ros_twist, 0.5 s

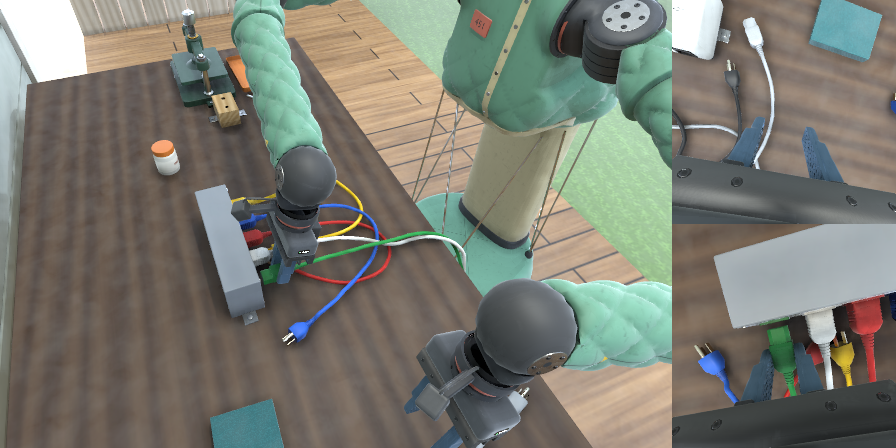R 844 223 50, 25 -6 -97, -19 -98 1, 25. L 830 579 127, 33 -7 -94, -19 -98 0, 46. Camera 1037 682 712, -37 -56 -74, -84 54 1

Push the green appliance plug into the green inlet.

right_twist: {linear: {x: 0.021, y: -0.004, z: -0.001}, angular: {x: 0.01, y: 0.00, z: 0.01}}
right_gripper: {position: 0.015}
left_twist: {linear: {x: -0.001, y: 0.001, z: 0.000}, angular: {x: 0.00, y: 0.00, z: 0.00}}
left_gripper: {position: 0.046}
